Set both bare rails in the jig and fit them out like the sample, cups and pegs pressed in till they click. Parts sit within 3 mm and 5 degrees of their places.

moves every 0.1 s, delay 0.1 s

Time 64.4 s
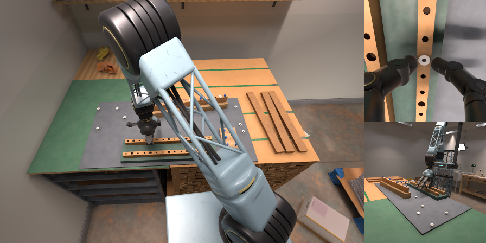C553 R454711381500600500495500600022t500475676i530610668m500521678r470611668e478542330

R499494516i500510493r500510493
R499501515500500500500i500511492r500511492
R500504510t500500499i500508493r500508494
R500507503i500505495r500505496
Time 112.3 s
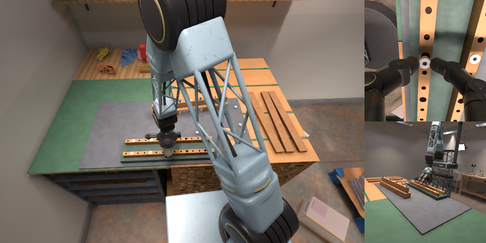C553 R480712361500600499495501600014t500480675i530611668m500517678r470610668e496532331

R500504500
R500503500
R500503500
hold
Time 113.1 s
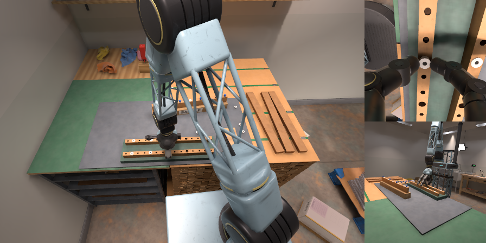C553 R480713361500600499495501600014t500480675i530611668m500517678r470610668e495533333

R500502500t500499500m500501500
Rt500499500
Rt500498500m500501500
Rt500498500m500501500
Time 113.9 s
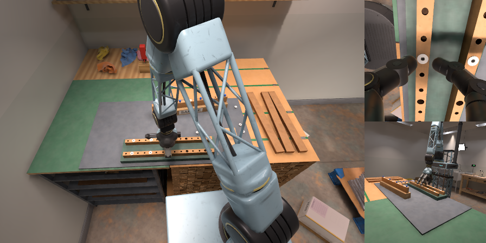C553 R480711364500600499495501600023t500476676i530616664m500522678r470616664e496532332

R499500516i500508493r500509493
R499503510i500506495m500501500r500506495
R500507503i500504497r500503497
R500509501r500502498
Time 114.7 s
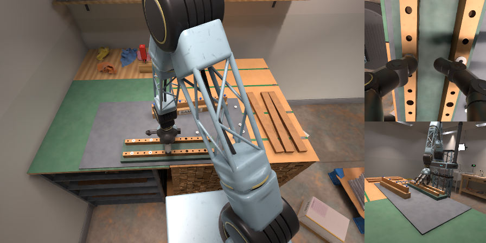C553 R479713367500600498495502600022t500477674i530625657m500523678r470624657e497535336

Rt500496503
hold
R500508501
R500504501t500495504
R500498501
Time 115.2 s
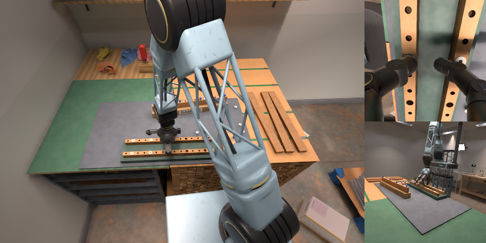C553 R479713367500600498495502600022t500477675i530625657m500523678r470624657e497534336

R503492503502503500500t500495503
R508488506502506500500
R519486514501511500500t500501499
R529488522500515500500t500502498
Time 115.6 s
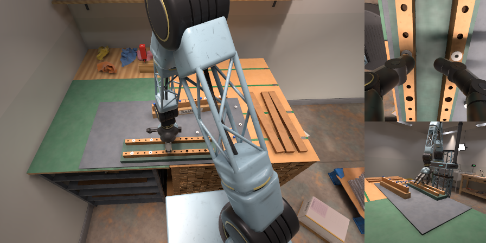C553 R483708370500600500504500600027t500472678i530625657m500523678r470624657e500531333

R535493528500518500500t500503498
R536497528500519500500
R536500527500518500500
R536501528500518499500
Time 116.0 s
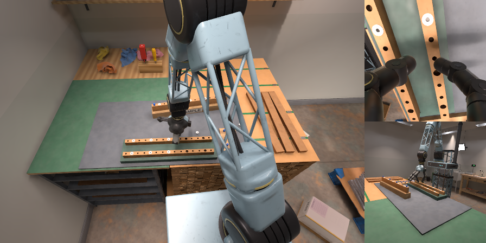C553 R498706381499600500530501595024t500475676i530625657m500523678r470624657e508531338

R536504528500518499500
R535506527500518500500
R535511527501518500500
R533516525501518500500
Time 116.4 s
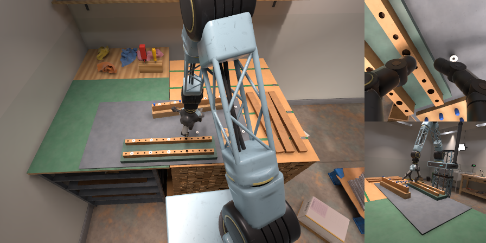C553 R511708391500600499551501586024t500475676i530625657m500523678r470624657e514535345

R526523521500518500500
R520527515500516500500
R512524508501511500500
R504516503501507500500
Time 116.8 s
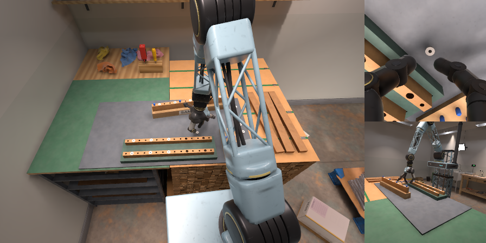C553 R521719399499600499572501570024t500475676i530625657m500523678r470624657e517544354

R501508500
hold
R500500500
R500499500
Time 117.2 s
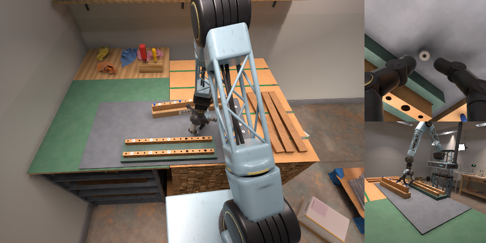C553 R522721400499600500574501568024t500475676i530625657m500523678r470624657e517545356

R500500500
R500506500
R499512499500501500500
R499514499
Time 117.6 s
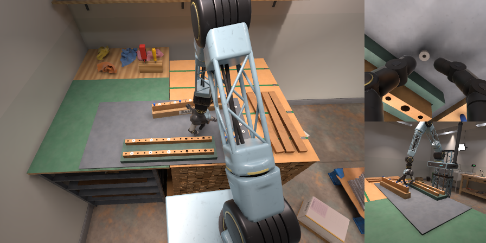C553 R522724400499600500574501567024t500475676i530625657m500523678r470624657e517547358

R500512500t500502500m500498500
R500508500t500505500m500494500
R500504500
Rt500505500m500494500
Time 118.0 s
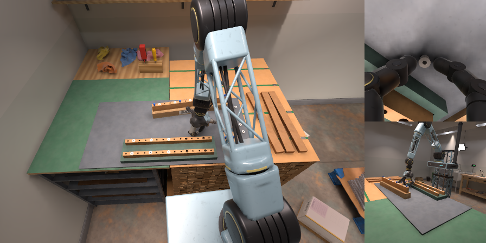C553 R521727400499600500574500567019t500478676i530625657m500520678r470624657e517550360

Rt500505500m500494500
Rt500502500m500498500
Rt500502499i500498502m500495498r500498502
R500500499500499500500i500495505r500496504
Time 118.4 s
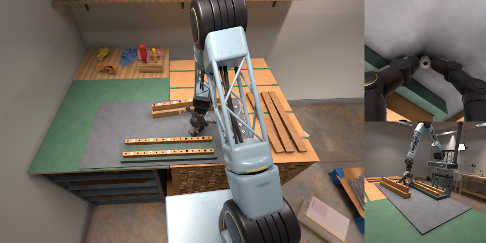C553 R522727400500600500574500567014t500480676i530624657m500518679r470624657e517550360

R500493499500497500500t500504499i500494505m500493498r500494505
R500483499500495500500i500495504r500492506
R498472496500490500500t500504499i500496503m500494498r500492506
R496466491500485500500i500495504r500493505
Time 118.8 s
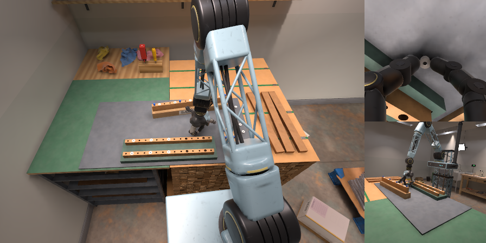C553 R521722399500600500570500571013t500480676i530618662m500517679r470617663e518545356

R493466485500482500500
R491470478499481500500i500496503
R488478472499481499500
R486485468500482499500
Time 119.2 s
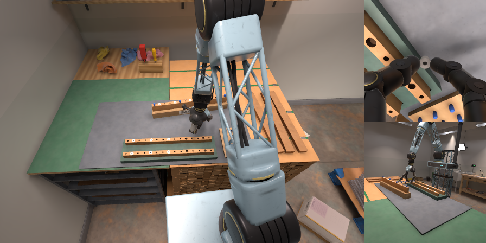C553 R517708390500600500546500589013t500481676i530613666m500517679r470612667e518533344

R484493464500482500500
R485498463499482500500
R485502464499482500500i500499501r500499501
R484504465500482500500
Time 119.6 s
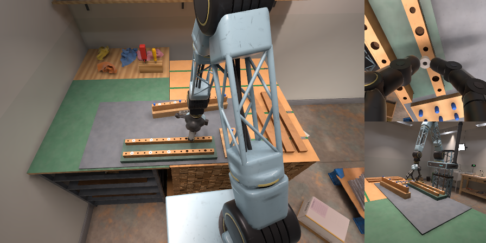C553 R512707377500600500524500597013t500481676i530613667m500517679r470611667e517528338

R484506465499483500500
R487507468499485500500i500501499
R491507478499488500500i500503498
R495507488499493500500
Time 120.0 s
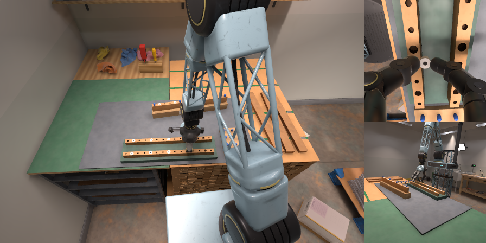C553 R506709363500600500501500600013t500480676i530612667m500517679r470611668e513528336

R498504495500497501500i500501499
R500502499500499501500i500502499
hold
R500500500i500499500
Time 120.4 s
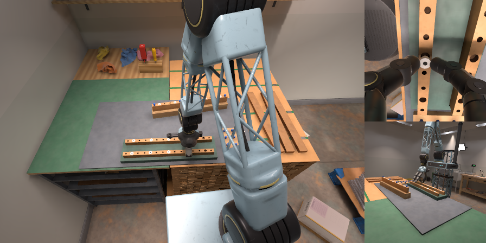C553 R505711361500600500496500600013t500481676i530615665m500517679r470611668e514529337

hold
Ri500497502
Ri500497502
hold
hold
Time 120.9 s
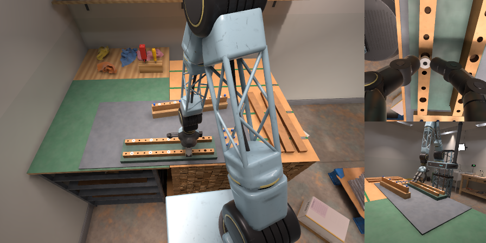C553 R505711361500600500496500600013t500481676i530611667m500517679r470611668e514529337

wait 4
R500502500
R500505501
R500505501
R500504500
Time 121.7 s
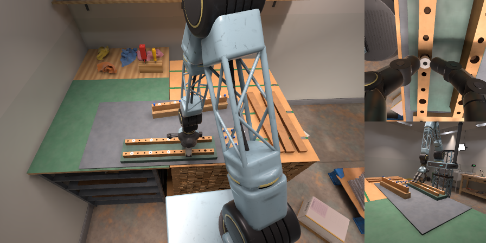C553 R505712362500600500496500600013t500481676i530611667m500517679r470611668e513530338

R500503499
R500503499
R500502500
hold
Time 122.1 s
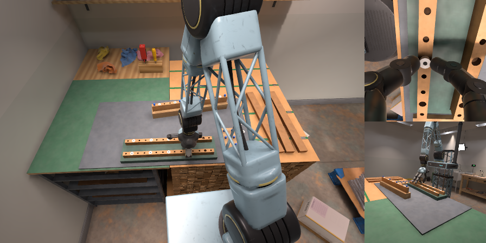C553 R505713361500600500496500600013t500481676i530611667m500517679r470611668e513531340

hold
R500501500t500503499m500496499
Rt500501500m500499500
R500502500t500499500m500501500
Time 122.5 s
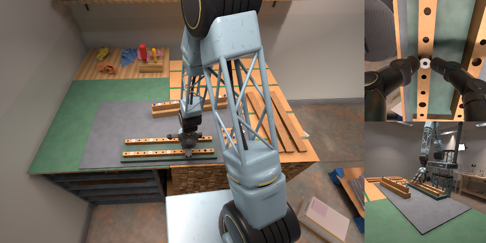C553 R505714361500600500496500600013t500480676i530611667m500517679r470611668e513531340

hold
R500501500t500499500
R500500500t500499500m500501500
R500495502t500496500m500503500
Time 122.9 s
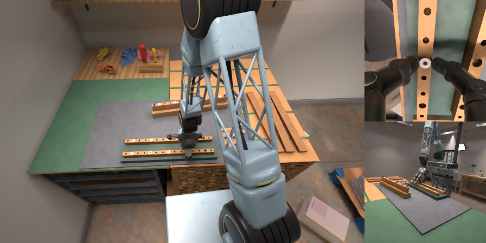C553 R505714361500600500496500600016t500479676i530611667m500518679r470611668e513532340

R500489505t500494499i500504497m500506499r500505497
R500489511t500496499i500509494m500504499r500509493
R500494516i500511492r500510492
R499500515i500509493r500508493
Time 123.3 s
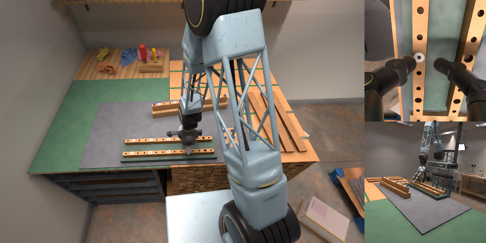C553 R505710366499600500496500600025t500475676i530620662m500523678r470618663e514530338

R499504510r500506495
R500507503i500503497r500504497
R500509501
R500509500i500503497
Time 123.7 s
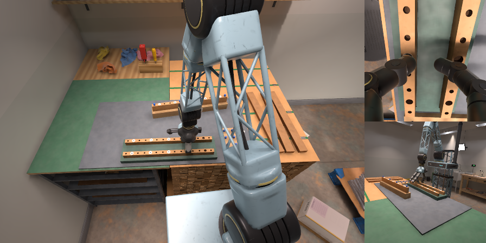C553 R504712368500600499496501600024t500475675i530622660m500523678r470625657e514532341

R500510501t500500501i500504496
R500510501t500499502
hold
Rt500498503
